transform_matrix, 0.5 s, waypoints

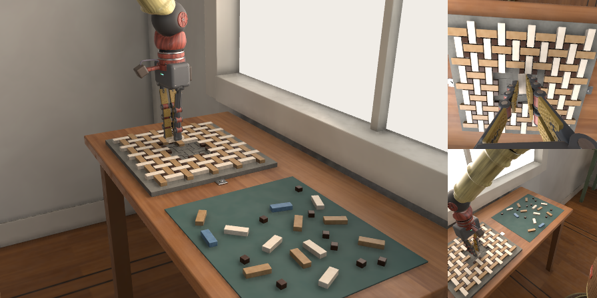R 725 105 66, 0 0 -100, 24 97 0, 15. Camera -22 -734 469, 69 62 -38, 67 -74 0
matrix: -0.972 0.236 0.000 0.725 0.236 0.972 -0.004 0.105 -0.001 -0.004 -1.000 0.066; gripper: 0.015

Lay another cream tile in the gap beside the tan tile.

matrix: -0.944 0.329 0.004 0.737 0.329 0.944 0.002 0.151 -0.004 0.003 -1.000 0.048; gripper: 0.012
